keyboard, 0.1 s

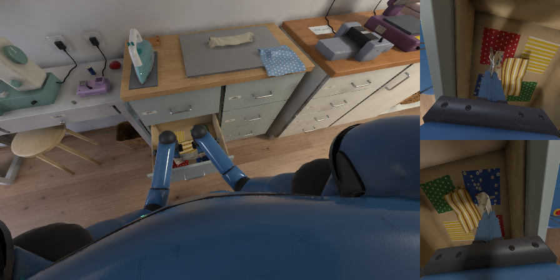R -53 781 353, -2 100 5, 23 5 -97, 3. L -194 780 320, -1 100 4, -22 -4 97, 3. Base. Camera 1334, 0 88 48, 100 0 0

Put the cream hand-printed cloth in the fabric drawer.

R> d2 f3 s8 x3 L> d2 f3 s7 x3
